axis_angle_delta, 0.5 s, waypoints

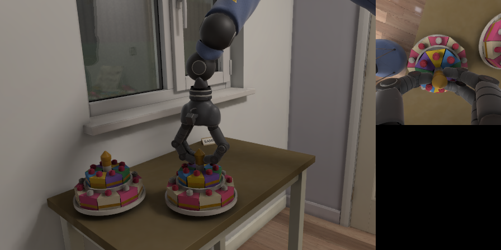R 756 3 125, 4 0 -100, 98 -21 4, 19, tips 0 -22 158, 15 19 160, -15 20 160. Base. Camera 595 790 441, 23 -94 -25, -97 -23 -4

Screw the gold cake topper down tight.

position: 0.1 0.1 0.1; rotation: 0.00 -0.01 -1.00 39.4; gripper: 0.2; thumb: 0.0 0.9 -0.4; index: 0.0 -0.9 -0.4; middle: 0.0 -0.9 -0.3
base: 0.0 0.0 0.0
